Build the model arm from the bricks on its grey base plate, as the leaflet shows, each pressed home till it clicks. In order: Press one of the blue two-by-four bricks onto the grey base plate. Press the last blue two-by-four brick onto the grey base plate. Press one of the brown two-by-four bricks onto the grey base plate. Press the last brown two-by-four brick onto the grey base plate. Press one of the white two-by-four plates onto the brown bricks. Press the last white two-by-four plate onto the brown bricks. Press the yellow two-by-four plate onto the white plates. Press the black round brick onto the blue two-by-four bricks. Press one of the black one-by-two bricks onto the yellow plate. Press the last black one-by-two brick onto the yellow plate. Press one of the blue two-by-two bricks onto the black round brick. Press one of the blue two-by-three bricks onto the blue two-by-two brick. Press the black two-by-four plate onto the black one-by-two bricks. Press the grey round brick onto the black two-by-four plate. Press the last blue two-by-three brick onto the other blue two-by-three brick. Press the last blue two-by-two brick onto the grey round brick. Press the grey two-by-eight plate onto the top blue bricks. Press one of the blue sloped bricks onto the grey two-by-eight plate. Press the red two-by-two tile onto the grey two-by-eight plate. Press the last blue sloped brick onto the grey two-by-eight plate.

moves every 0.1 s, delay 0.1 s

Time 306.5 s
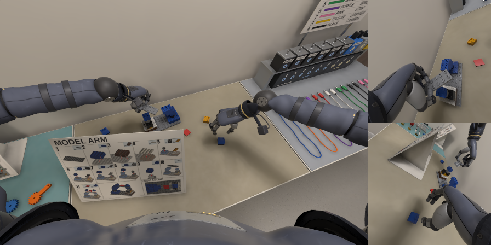C557 R542646331500600500400500505042t515518624i524575626m507575625r490540566l479539560e620572281 L456632354500600500459500409008t517469607i518438608m506455563r490457557l478458552e381560289 E502557

L504502502500482500500
L505502502500482500500
L506502502500481500500
L507503502500482500500e515507513
L508504502500482500500e516506514
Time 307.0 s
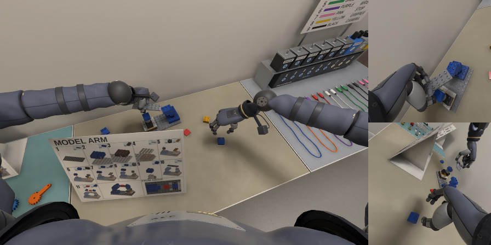C557 R542646331500600500400500505042t515518624i524575626m507575625r490540566l479539560e620572281 L458633355501600500492500400008t517469607i518438608m506455563r490457557l478458552e385565293 E502557

L509505502500482501500
L510505502500482501500
L510506502500482500500
L510506502500482500500
L510507501500484501500
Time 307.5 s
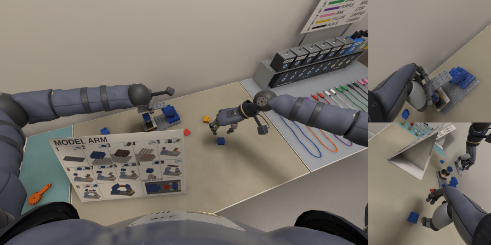C557 R542646331500600500400500505042t515518624i524575626m507575625r490540566l479539560e620572281 L463636357501600500527500404008t517469607i518438608m506455563r490457557l478458552e395570300 E502557

L508510501500487501500
L505514501500492500500
L503515500500496500500e508506502
L500509500
hold
